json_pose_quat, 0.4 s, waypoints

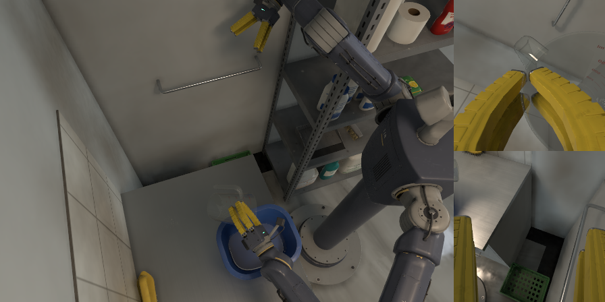R 600 -406 445, 59 58 -56, 65 -75 -9, 110. L 606 186 269, 57 -82 2, -43 -31 -85, 2. Camera 628 563 1297, 1 -50 -87, -100 -5 1
{"right": {"position": [0.600, -0.406, 0.445], "rotation": [0.200, -0.836, -0.288, -0.422], "gripper": 0.110}, "left": {"position": [0.606, 0.186, 0.269], "rotation": [0.016, -0.384, 0.587, -0.713], "gripper": 0.002}}

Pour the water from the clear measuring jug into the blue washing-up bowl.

{"right": {"position": [0.599, -0.405, 0.445]}, "left": {"position": [0.614, 0.157, 0.264], "rotation": [0.015, -0.388, 0.585, -0.712], "gripper": 0.000}}
